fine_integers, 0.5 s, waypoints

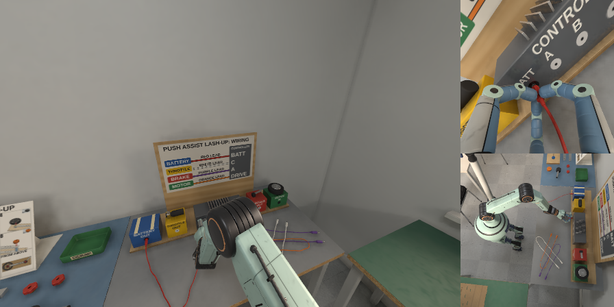R 682 114 52, 92 -10 -37, -39 -25 -89, 8, tips 0 -9 129, 12 5 131, -12 6 131. Base. Head -19 23. Camera 61 179 739, 87 -30 -39, -33 -94 0
68227,11404,5166,-16886,14011,-12380,787,0,-894,12899,1230,503,13132,-1228,580,13140,0,0,0,-3373,4040

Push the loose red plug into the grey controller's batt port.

69520,11402,5132,-16880,13998,-12391,0,0,-154,12420,-574,-331,11724,578,-285,11639,11,3,-3,-3389,4016
